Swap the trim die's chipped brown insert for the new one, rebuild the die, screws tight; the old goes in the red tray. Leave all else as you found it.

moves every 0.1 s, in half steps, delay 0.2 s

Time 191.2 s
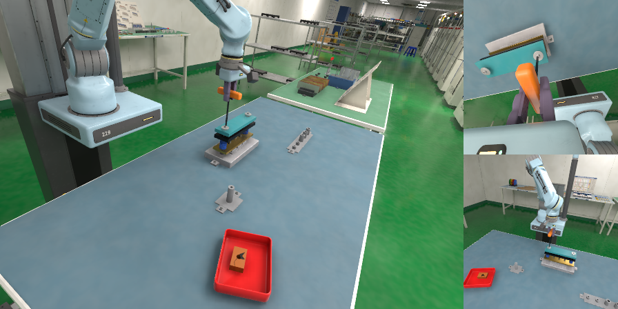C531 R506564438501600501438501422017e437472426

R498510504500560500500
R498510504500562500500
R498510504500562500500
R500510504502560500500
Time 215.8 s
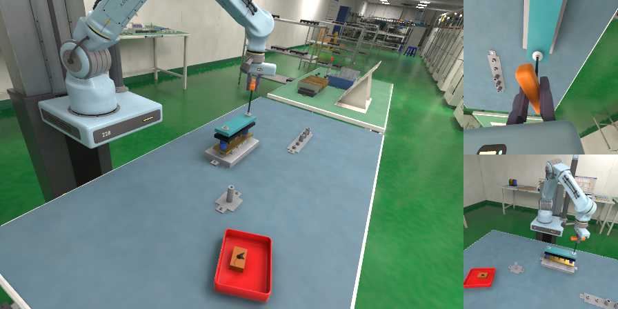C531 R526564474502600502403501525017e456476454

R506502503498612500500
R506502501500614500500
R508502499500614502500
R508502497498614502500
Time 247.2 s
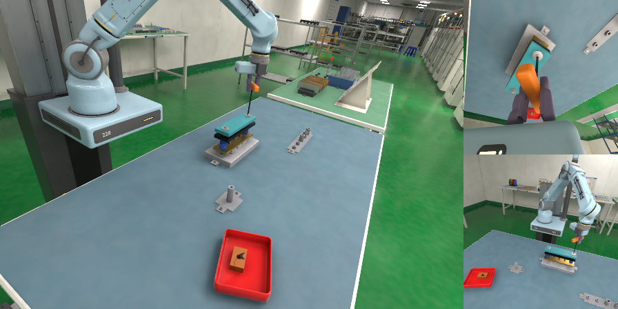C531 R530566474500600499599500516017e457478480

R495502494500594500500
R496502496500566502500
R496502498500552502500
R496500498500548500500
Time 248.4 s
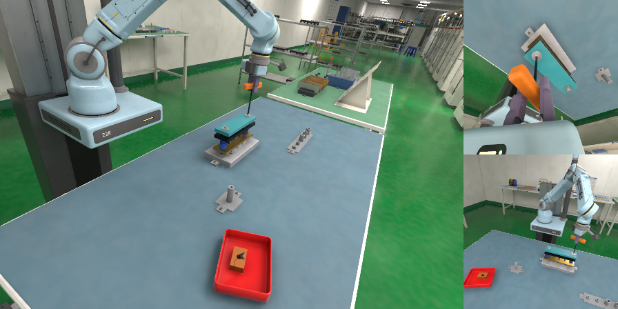C531 R530566472499600500548500412020e458481490

hold
hold
R498502500502524500500
R496504498502544500500
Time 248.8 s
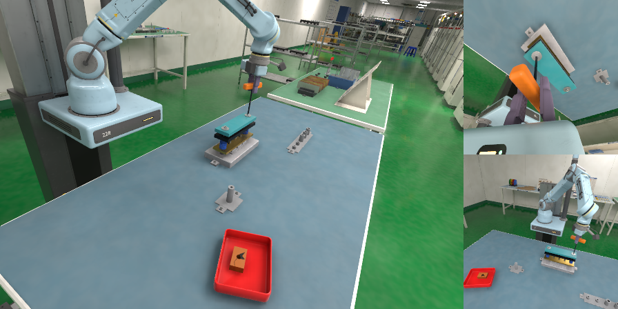C531 R530566472499600500552500415020e458481490

R496504498500552500500
R496504500500548500500
R496504502500532500500
hold
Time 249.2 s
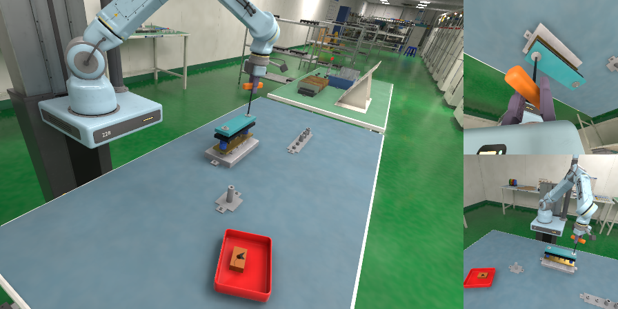C531 R529566471499600500528500404022e458482491

hold
R496504502502518502500
R496504502502528502500
R496504502500530500500
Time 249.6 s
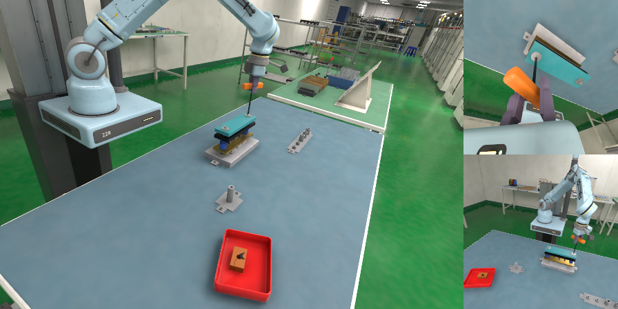C531 R529566471499600500521500402024e458482493

R496504504500528500500
R496504504500522502500
hold
hold
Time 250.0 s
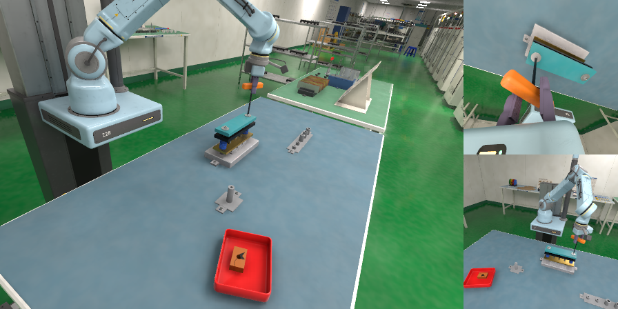C531 R529566471499600500507500400027e458482494

R496504504502484502500
R499504506502460502500
R501504506500444502500
R503504506500442500500
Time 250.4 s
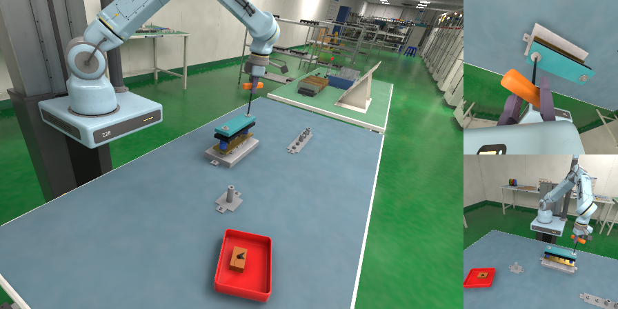C531 R529566471499600501516501401026e458482493

R504502504500444500500
R502498504500450502500
R502492502500470502500
R500484500
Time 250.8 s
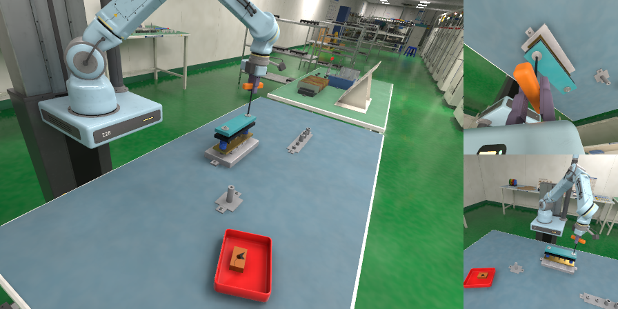C531 R530566472499600500556500417017e458481490

R500472496
R498464486
R495464456500498500500
R490472425500494500500
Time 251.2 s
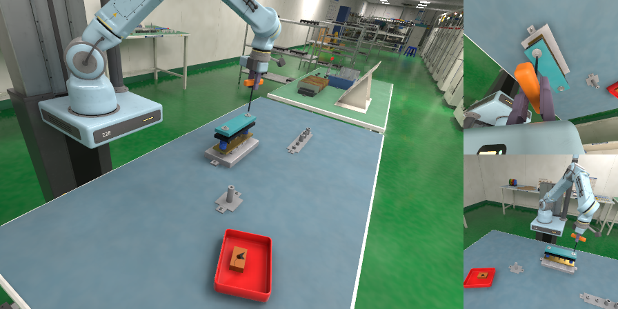C531 R530561471498600500562501422017e457480488

R487488403500492500500
R484506395500490500500
R486518393500488500500
R486522393500486500500
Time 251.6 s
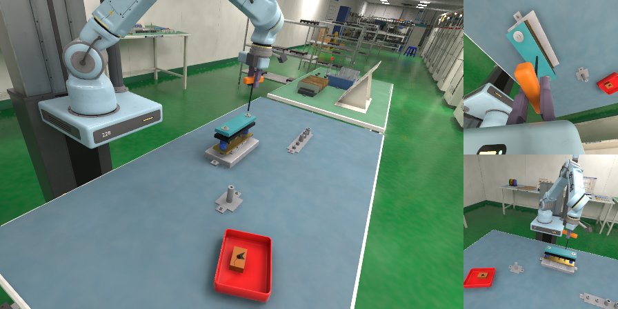C531 R527557455499600500566501425017e456477480

R484522395500486500500
R484524393500488500500
R486522393498488500500
R486522393498488500500
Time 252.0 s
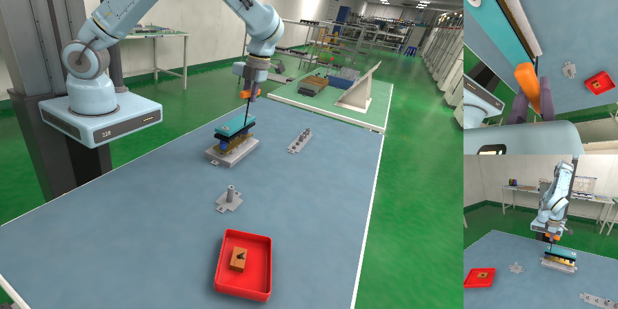C531 R524562432499600500573501432017e458477468

R484522397500488500500
R484524393500488500500
R486524395500488500500
R486528397500488502500
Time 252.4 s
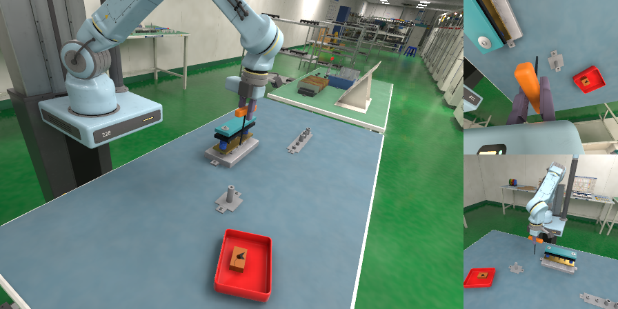C531 R520567409499600500579501439017e461481455

R488536411500490500500
R490544429500494500500
R493542456
R498532482
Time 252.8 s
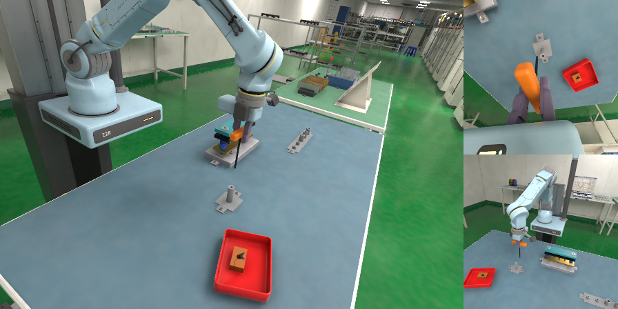C531 R518574388499600500584501445017e464488441

R500518498
R500508500
R500502500
hold
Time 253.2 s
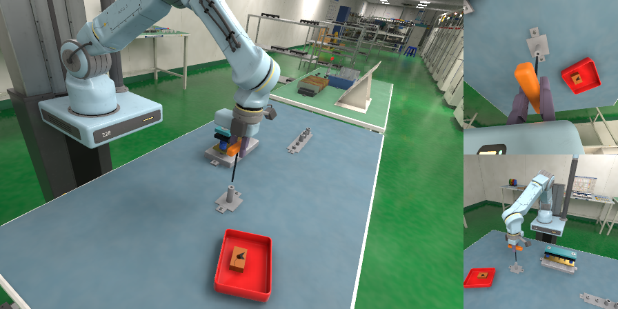C531 R517580384498600500584501446017e466493436

R500500502500498500500
hold
R500500500
hold
hold
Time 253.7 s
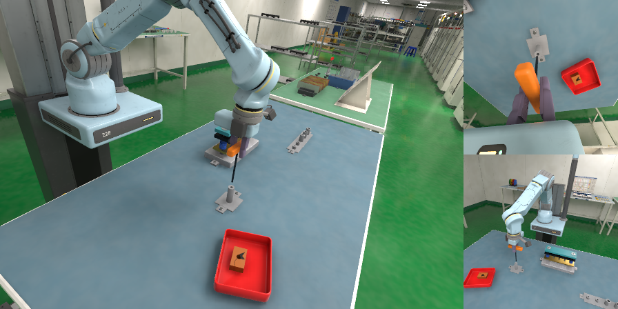C531 R517580385498600500584501446017e466493436

R500510500500500498500
R500522498
R500526498
R500524500
hold
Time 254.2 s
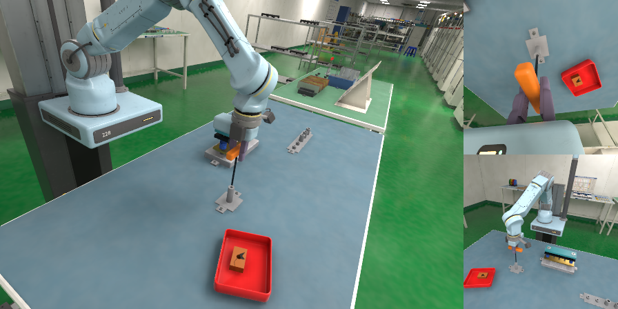C531 R517583384499600500584500446017e466493435

R500504500
R500500500
hold
R500502500
R500512500
R500526500
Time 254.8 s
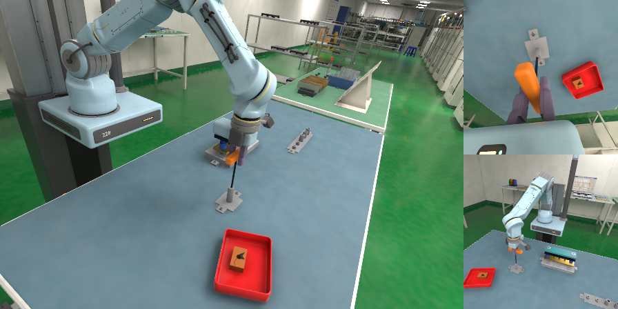C531 R517586384499600500584500446017e467495435

R500540500
R500546500
R500536500
R500522500
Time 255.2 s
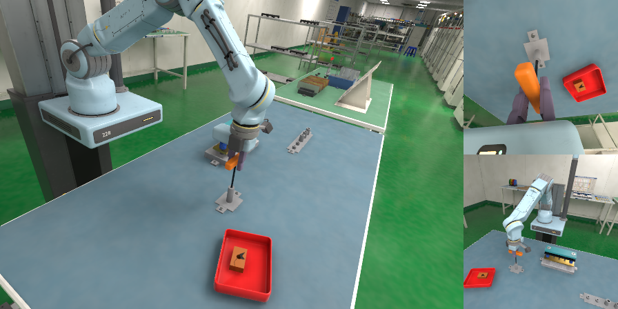C531 R517591384499600500584501446017e468497434

R500510500
hold
hold
R500500500500500500515
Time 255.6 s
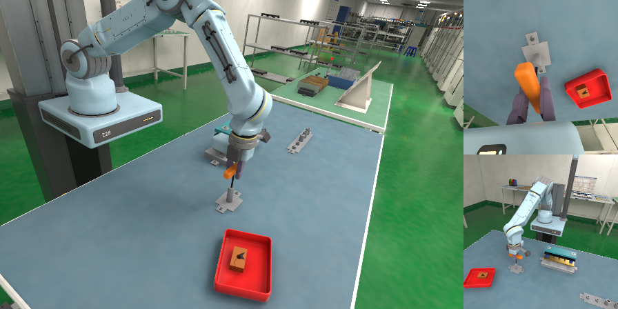C531 R517596384499600500584501446017e470500433

hold
hold
hold
R500496500
